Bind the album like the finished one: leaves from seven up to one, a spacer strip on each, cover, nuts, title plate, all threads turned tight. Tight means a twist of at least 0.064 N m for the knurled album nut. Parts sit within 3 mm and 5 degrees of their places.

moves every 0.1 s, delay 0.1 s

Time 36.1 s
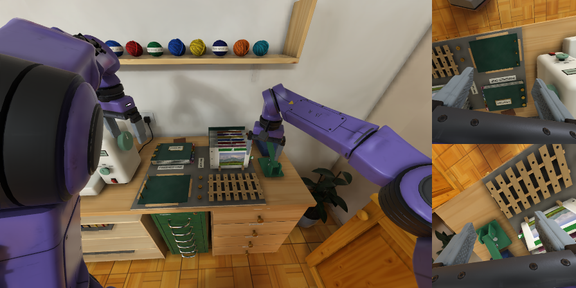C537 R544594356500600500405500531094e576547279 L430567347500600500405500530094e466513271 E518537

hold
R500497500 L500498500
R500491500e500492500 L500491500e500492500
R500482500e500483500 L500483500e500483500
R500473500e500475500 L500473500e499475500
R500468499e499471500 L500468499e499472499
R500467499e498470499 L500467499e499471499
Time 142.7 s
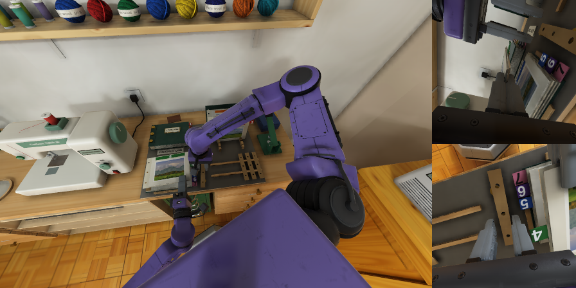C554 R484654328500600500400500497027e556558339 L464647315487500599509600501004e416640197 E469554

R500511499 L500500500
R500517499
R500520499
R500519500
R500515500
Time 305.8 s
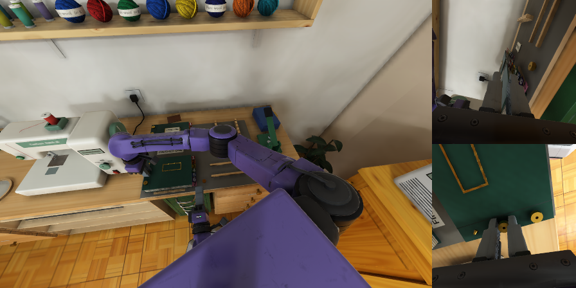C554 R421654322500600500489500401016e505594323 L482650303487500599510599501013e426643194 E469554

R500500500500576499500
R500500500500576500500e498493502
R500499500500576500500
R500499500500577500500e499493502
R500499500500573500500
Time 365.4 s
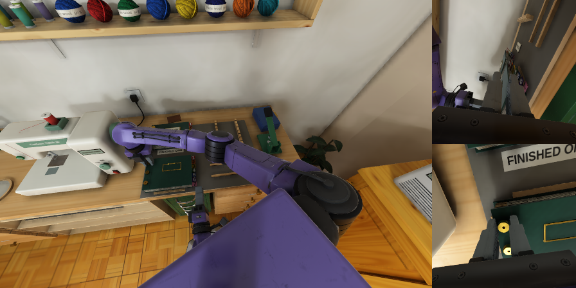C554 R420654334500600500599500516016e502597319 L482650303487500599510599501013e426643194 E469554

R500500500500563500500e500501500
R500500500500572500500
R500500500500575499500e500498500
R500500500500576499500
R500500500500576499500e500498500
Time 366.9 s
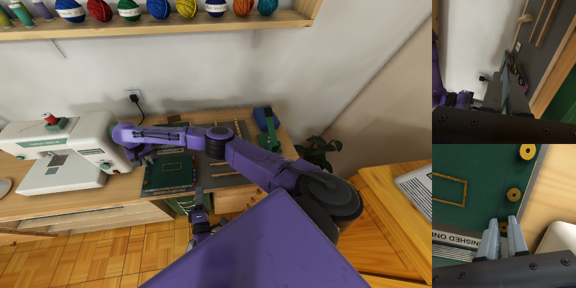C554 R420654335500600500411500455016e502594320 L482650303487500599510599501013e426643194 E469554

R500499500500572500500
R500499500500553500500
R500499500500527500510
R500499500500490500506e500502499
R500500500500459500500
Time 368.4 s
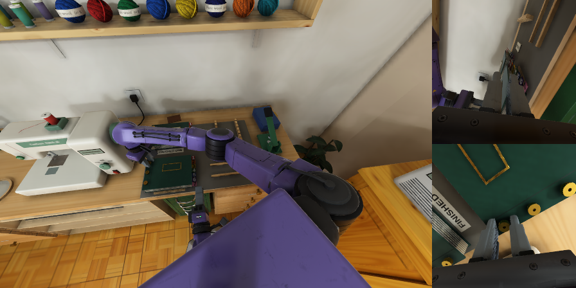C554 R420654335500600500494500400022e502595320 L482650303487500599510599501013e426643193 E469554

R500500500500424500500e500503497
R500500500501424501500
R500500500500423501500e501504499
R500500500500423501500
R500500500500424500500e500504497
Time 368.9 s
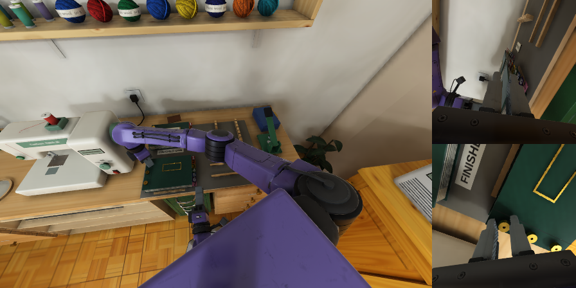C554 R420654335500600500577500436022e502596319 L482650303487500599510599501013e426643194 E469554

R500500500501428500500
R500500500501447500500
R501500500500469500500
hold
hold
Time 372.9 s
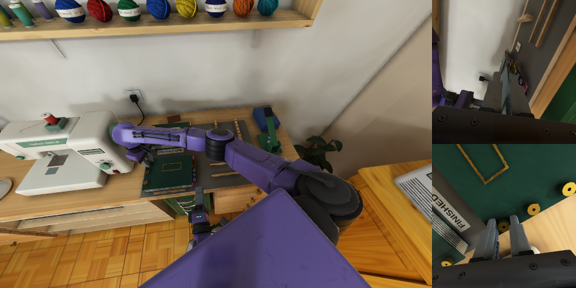C554 R420654335500600500483500401021e502595320 L482650303487500599510599501013e426643194 E469554

R500500500500424500500
R500500500500423501500e500504499
R500500500500423501500
R500500500500424501500e501504499
R500500500501424501500
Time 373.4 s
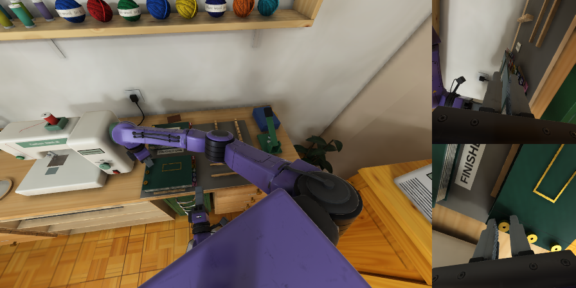C554 R420654335500600500577500436021e502596319 L482650303487500599510599501013e426643194 E469554

R500500500501428500500e500504498
R500500500501447500500
R500500500500473500488
R500500500500511500500
R500500500500542500500e500499500
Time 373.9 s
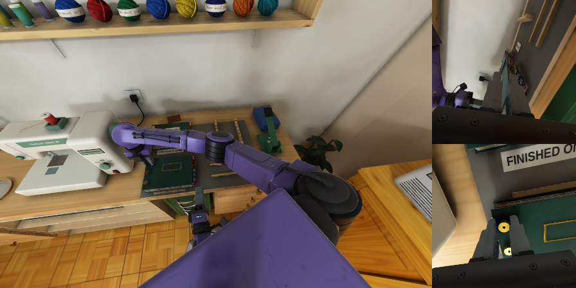C554 R420654335500600500599500515020e502597319 L482650303487500599510599501013e426643194 E469554

R500500500500562500500
R500500500500571500500e500499500
R500500500500575500493
R500500500500576500500e500499501
R500500500500576500500
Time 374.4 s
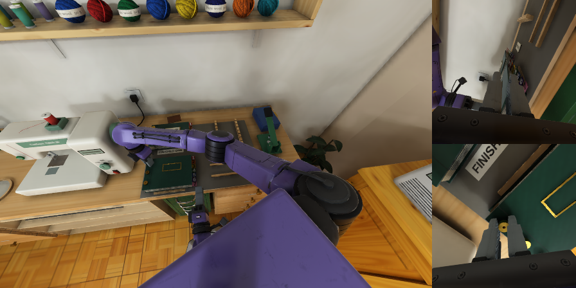C554 R420654335500600500583500444016e502597319 L482650303487500599510599501013e426643194 E469554

R500500500500576500500e500499501
R500500500499576500500
R500500500500577500500e500498501
R500500500500577500500
R500500500500576500500e500498501
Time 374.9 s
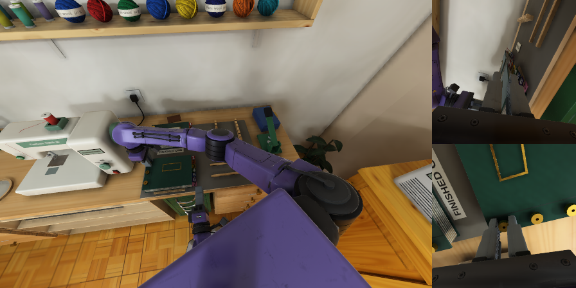C554 R420654335500600500493500400016e502595320 L482650303487500599510599501013e426643194 E469554

R500499500499576500500
R500499500499576500500e500498501
R500499500500576500500
R500499500500576500500e500498502
R500499500500576500500
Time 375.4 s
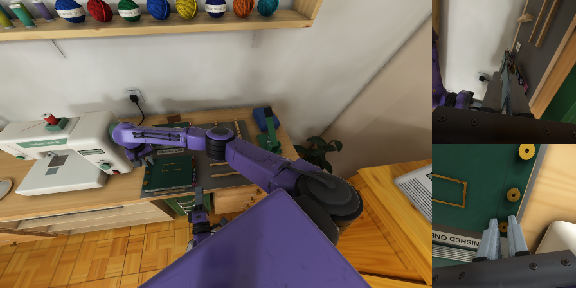C554 R420654334500600500410500456016e503594320 L482650303487500599510599501013e426643193 E469554

R500499500500573500500e501497502
R500499500500554500500
R500499500500528500510
R500499500500493500505
R500500500500465500500e499501499
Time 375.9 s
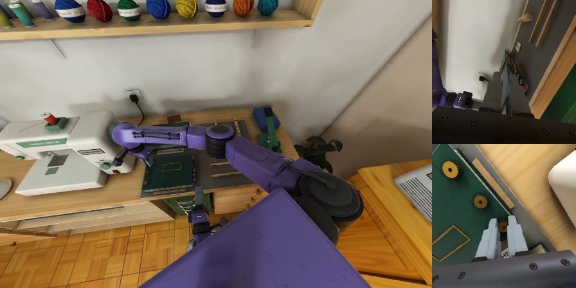C554 R420654334500600500408500538023e503593321 L482650303487500599510599501013e426643193 E469554

R500500500500446500500
R500500500500437500500e499505497
R500500500500434500500
R500500500500434500500e500506497
R500500500500434500500
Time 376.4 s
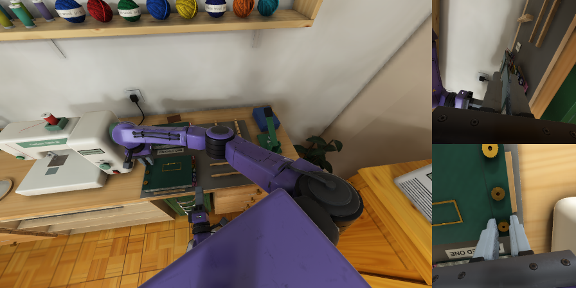C554 R420654335500600500403500475021e503594320 L482650303487500599510599501013e426643193 E469554

R500501500500433500500e500505497
R500500500500433500500
R500500499500433500500
R501500499500434500500e500503499
R500500500500437500500
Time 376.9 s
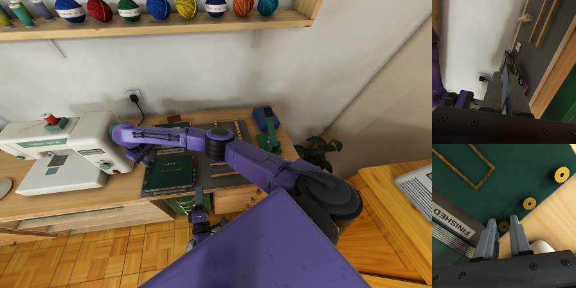C554 R420654335500600500461500408021e502595320 L482650303487500599510599501013e426643194 E469554

R500500500500454500500
R500500500500473500500
hold
hold
hold
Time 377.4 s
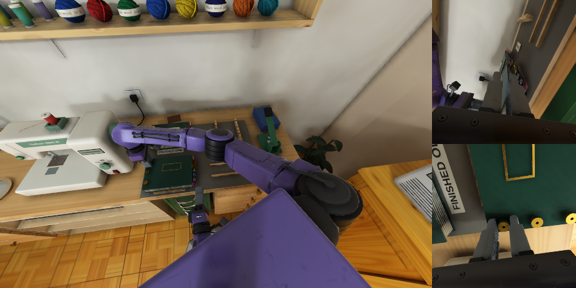C554 R420654334501600500518500402021e502595319 L482650303487500599510599501013e426643193 E469554

hold
R500500500500521500488e501502499
R500500500500541500500
R500500500500557500500e501499501
R500500500500563500500
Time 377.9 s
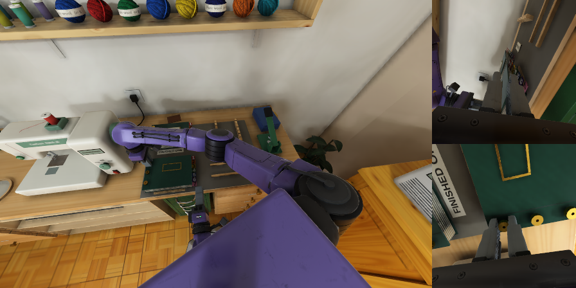C554 R420654335500600500502500400016e502595319 L482650303487500599510599501013e426643193 E469554

R500500500500565500500e501499501
R500500500500566500500
R500500500500567500500e501499501
R500500500500567500500
R500500500500567500500e501498502
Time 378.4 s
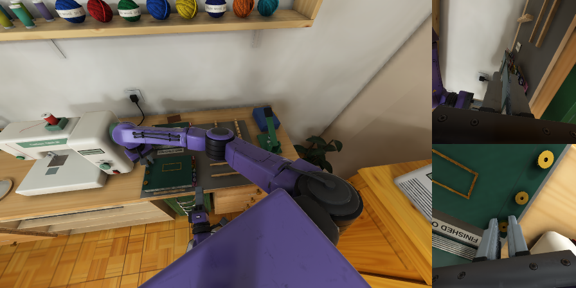C554 R420654335500600500418500442016e502594320 L482650303487500599510599501013e426643194 E469554

R500500500500567500500
R500500500500567500500e500497502
R500500500500563500500
R500499500500546500500
R500499500500523500510
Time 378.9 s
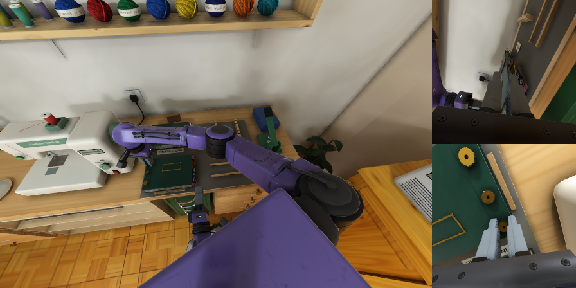C554 R420654335500600500402500520016e503593321 L482650303487500599510599501013e426643193 E469554

R500499500500489500505e499503499
R500500500500460500500
R500501500500440500500e499506497
R500500500500431500500
R500500500500428500500e499505497
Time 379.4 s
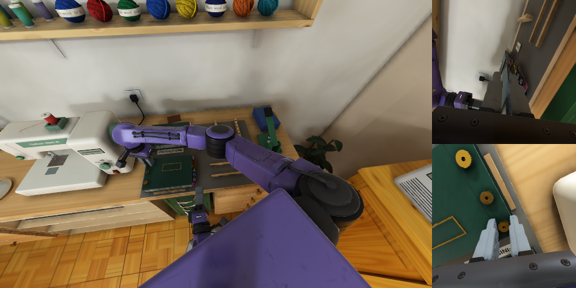C554 R420653335500600500400500507021e503593321 L482650303487500599510599501013e426643194 E469554

R500500500500427500500
R500500500500426500500e499505497
R500500500500426500500
R500500500500426500500e500504497
R500500500500426500500
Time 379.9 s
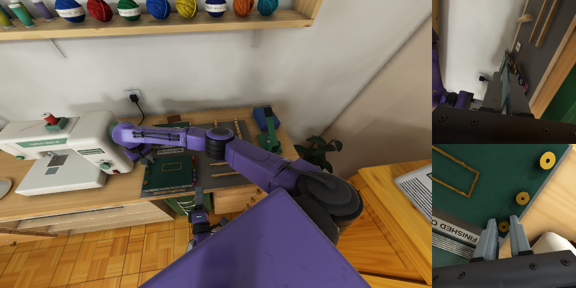C554 R420653335500600500449500414021e502595320 L482650303487500599510599501013e426643193 E469554

R500500500500426500500e500503497
R500500500500426501500
R500500500500426501500e501505499
R501500500500426501500
R501500500500426500500e500504498
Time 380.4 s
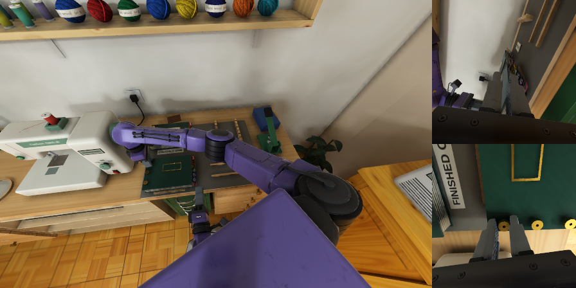C554 R420654335500600500537500407021e502596319 L482650303487500599510599501013e426643194 E469554

R500499500500430500500
R500500499500449500500
R500500500501475500488
R500500500501510500500e501502499
R500500501500539500500
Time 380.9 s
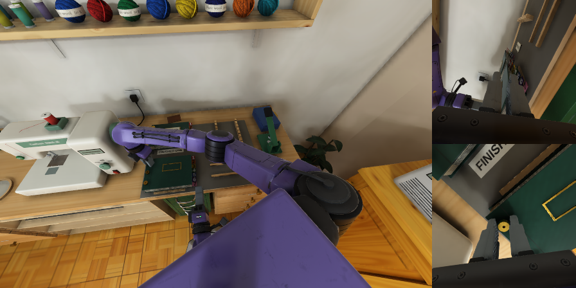C554 R420654334500600500593500463020e502596319 L482650303487500599510599501013e426643194 E469554

R500500500500559500500e500500500
R500500500500568500500
R500500500500571500500e501498502
R500500500500571500500
R500500500500572500500e500498501
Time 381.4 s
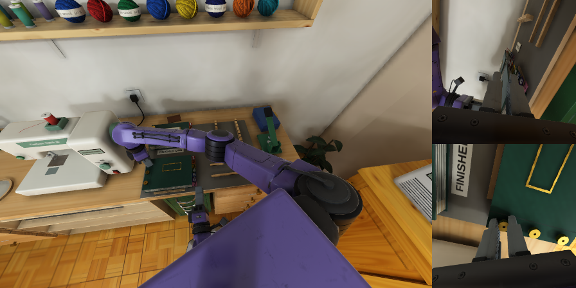C554 R420654335500600500547500411016e502596319 L482650303487500599510599501013e426643194 E469554

R500499500500572500500
R500499500500572500500e500499501
R500499500500572500500
R500500500500572500500e500499501
R500500500499569500500
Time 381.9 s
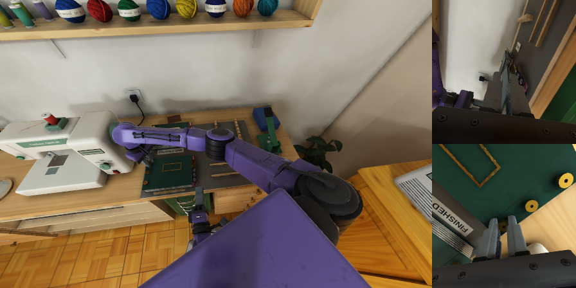C554 R420654335500600500452500412015e503595320 L482650303487500599510599501013e426643193 E469554

R500500500499550500500
R500499500499529500500
hold
R500500499500505500500
hold
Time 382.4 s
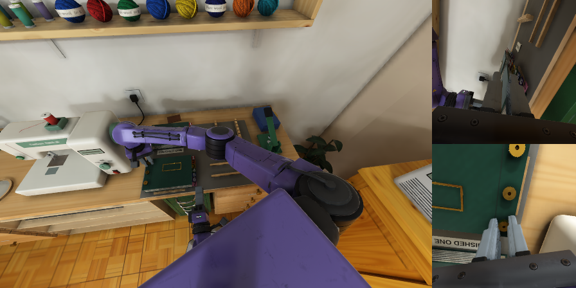C554 R420654335500600500409500458016e503594320 L482650303487500599510599501013e426643193 E469554

hold
hold
R500500499500518500500e500501500
R500500499500534500500
R500500500500533500500
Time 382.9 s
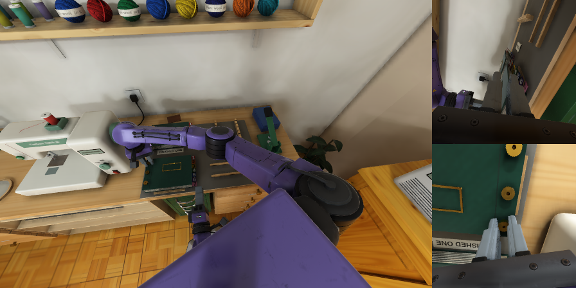C554 R420654335500600500407500462016e503594320 L482650303487500599510599501013e426643193 E469554

R500500500500521500500
hold
hold
hold
hold
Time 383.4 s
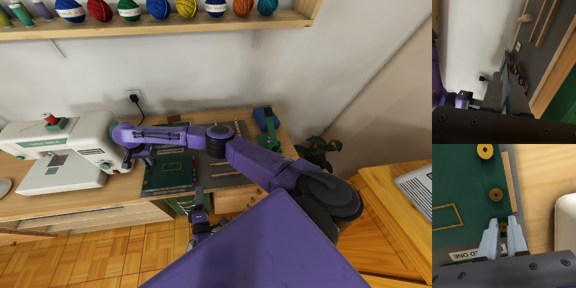C554 R420654334500600500401500490015e503593321 L482650303487500599510599501013e426643193 E469554

R500499500500515500500e499502499
R500499500500527500500
R500500500500527500500
hold
hold
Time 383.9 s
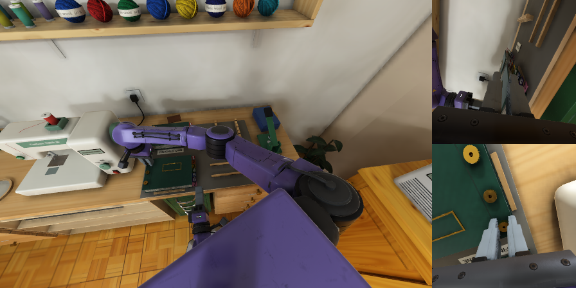C554 R420654334500600500400500510016e503594320 L482650303487500599510599501013e426643193 E469554

hold
hold
hold
R500500500500501500510
R500500500500501500507
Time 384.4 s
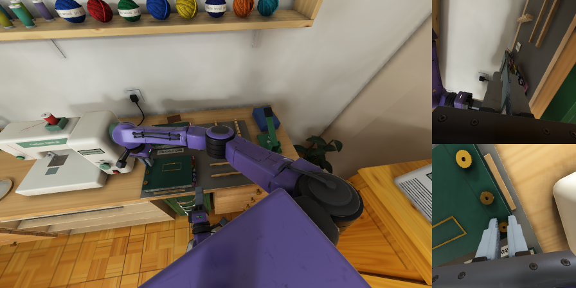C554 R420654334500600500401500516017e503593321 L482650303487500599510599501013e426643194 E469554

hold
hold
R500499500
R500498500
R500495500500499500540
R502487501500498500540
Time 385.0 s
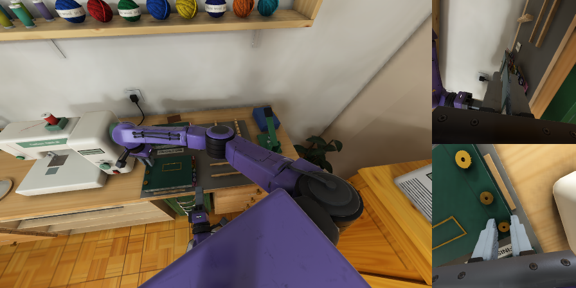C554 R420654334500600500401500517025e503593321 L482650303487500599510599501013e426643194 E469554

R504480503500496500540
R511481507500491500524e511497511
R518487511500485500500
R524493514500479500500
R527497516500476500500
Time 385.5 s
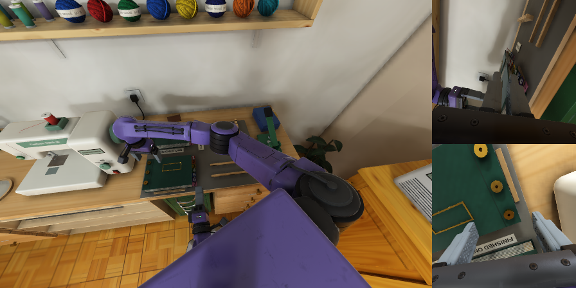C554 R423648337499600500400499506088e506592324 L482650303488500599510599501013e426643194 E469554

R529500517500474500500e527507516
R529501517500474499500e527509513
R529501518500474499500
R529500518500474499500
R530501518499474500500
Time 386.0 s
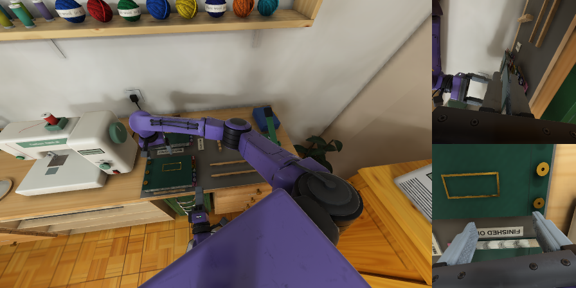C554 R435647344500600500404500470088e517594330 L482650303488500599510599501013e426643194 E469554

R530501518500474500500e528506510
R530501518500474500500e527507508
R529501518500474500500e526507507
R529501518500475500500e526504507
R529500518500475500500e526504506
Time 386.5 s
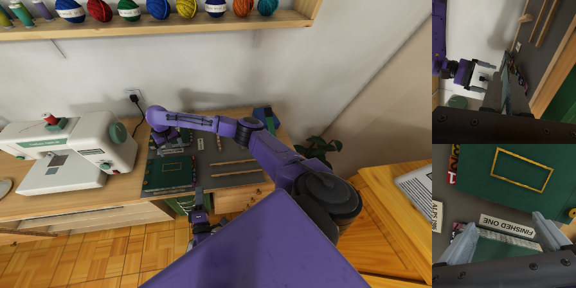C554 R446648351499600500421500438088e528597334 L482650303488500599510599501013e426643194 E469554

R530500518500474499500e525503505
R530501518500474499500e525505503
R530501518500474500500e525505503
R529501517500474500500e525504502
R529501517500474500500e524503502
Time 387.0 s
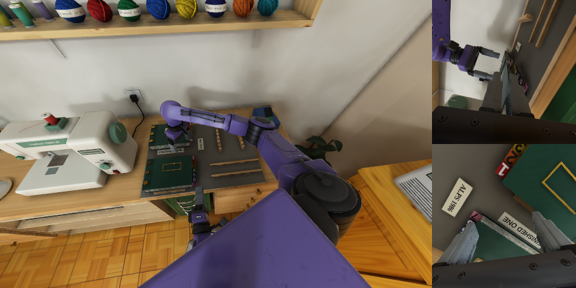C554 R458648358500600500448500415088e538598336 L482650303488500599510599501013e426643194 E469554

R529500518500474500500e523503501
R529501518500474500500e523504500
R530501518500474500500e523503500
R530501518500474500500e523503499
R529502517500475500500
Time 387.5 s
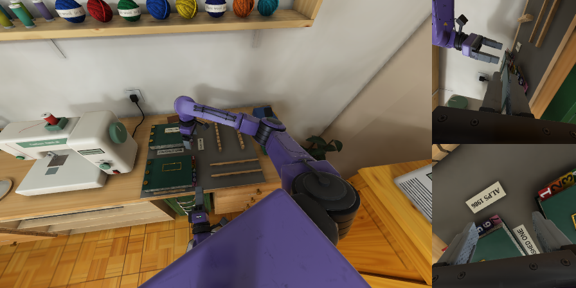C554 R470648365500600500481500402088e548600336 L482650303488500599510599501013e426643193 E469554

R527506516500477500500
R523512514500480499500
R516519509500486499500
R509522506501492500500e505511495
R504518502501496500500
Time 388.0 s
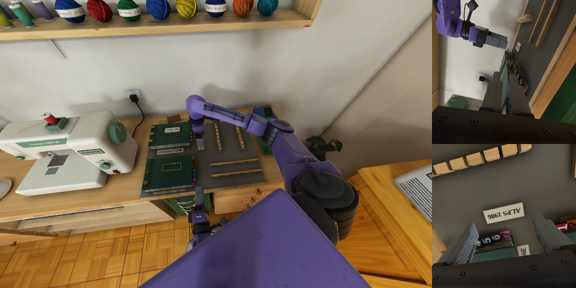C554 R479652370500600499509499400088e555601336 L482650303488500599510599501013e426643193 E469554

hold
R500504500
hold
hold
R498505499
R497510498
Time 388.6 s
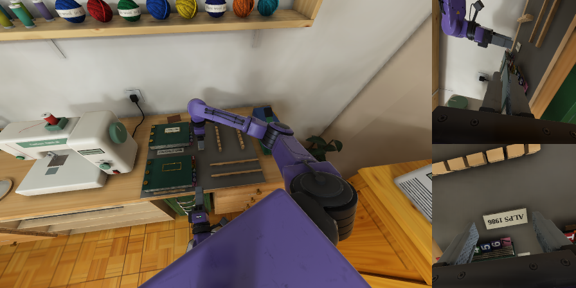C554 R480656371500600500512500401088e555604335 L482650303487500599510599501013e426643193 E469554

R496517498500499500500
R495521498
R497519499
R498514499
R499508499
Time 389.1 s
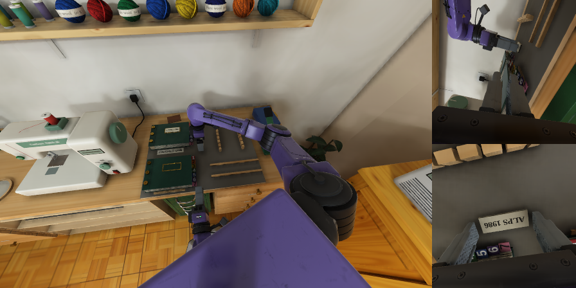C554 R478662370500600500513500401088e554605334 L482650303487500599510599501013e426643193 E469554

hold
hold
hold
R500500500500500500483
hold
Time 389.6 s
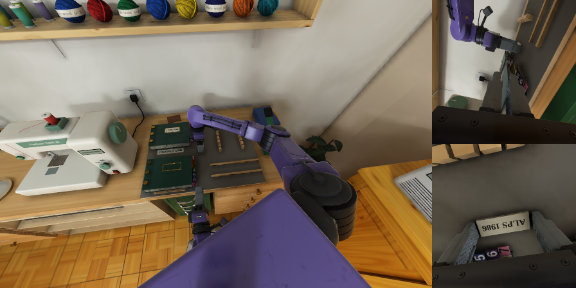C554 R478664370500600500513500401088e554606334 L482650303487500599510599501013e426643193 E469554

hold
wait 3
R500494500e500501500
R500487500500501500500e500499501
R497479496500504500500
R494475492500509500500
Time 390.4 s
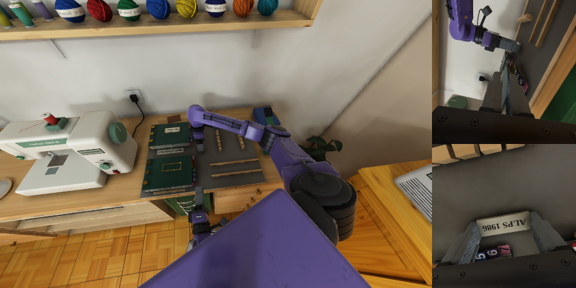C554 R478663370500600500512500401079e554606333 L482650303487500599510599501013e426643193 E469554

R490476487499515500500
R487478483499520500500
R485481481500523500500e493493503
R485484480500524500500e492495502
R485486480500525500500e492495502
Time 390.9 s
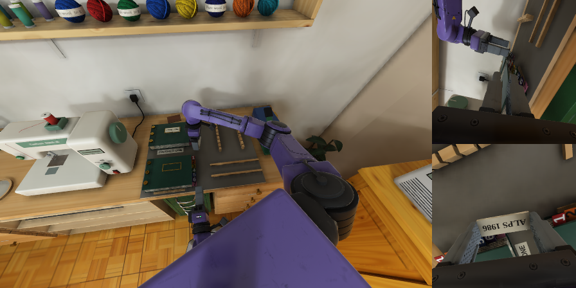C554 R474654365500600500492500400079e553602335 L482650303487500599510599501013e426643193 E469554

R486487481499525500500e492494503
R486487482500526500500e491493503
R487488482499526500500
R486488482500526500500
R486487482500525500500
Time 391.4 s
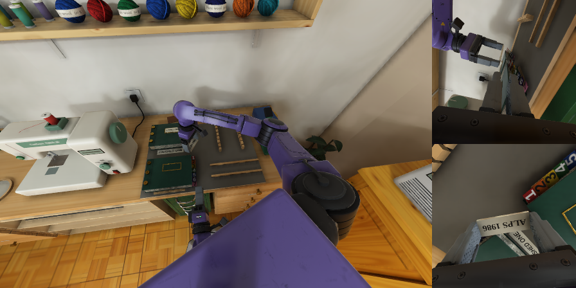C554 R469649358500600500458500409079e550600336 L482650303487500599510599501013e426643193 E469554

R486488482500525500500e490491503
R486488482499525500500e489492503
R485489480499526500500e488493502
R484490479499526500500e487492502
R482494476500526500500e485493501
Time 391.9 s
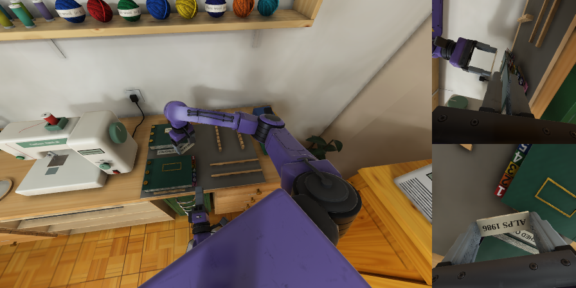C554 R463644350500600500429500429079e546596338 L482650303487500599510599501013e426643193 E469554

R480496474500526500500e483494500
R478499471500526500500e480494499
R478499471500526500500e479493499
R478500470500526500500e478494498
R478500472500525500500e479496497
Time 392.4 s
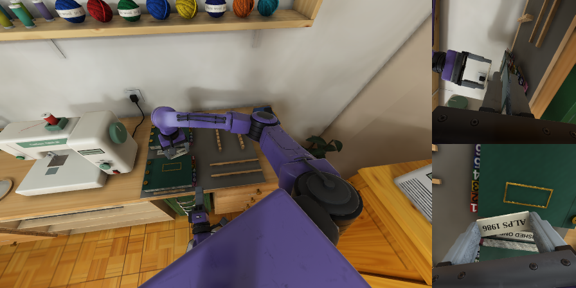C554 R455642340500600500409500459079e539594338 L482650303487500599510599501013e426643193 E469554

R481500476500521500500
R486500481500517500500
R491499488
hold
hold
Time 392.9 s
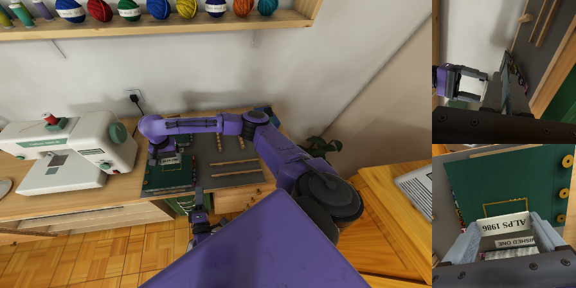C554 R448642331500600500401500485079e532592337 L482650303487500599510599501013e426643194 E469554

hold
hold
R500505500500501500500
R500511500
R500520500e500511497
R499526499500501500500e500516495
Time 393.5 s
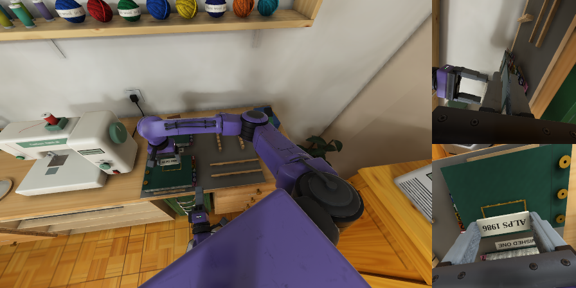C554 R448643331500600500401500487079e531592337 L482650303487500599510599501013e426643194 E469554

R499526500e500516495
R499523499e500512496
R500517500e501509497
R500512500e501506498
R500507500e501505498
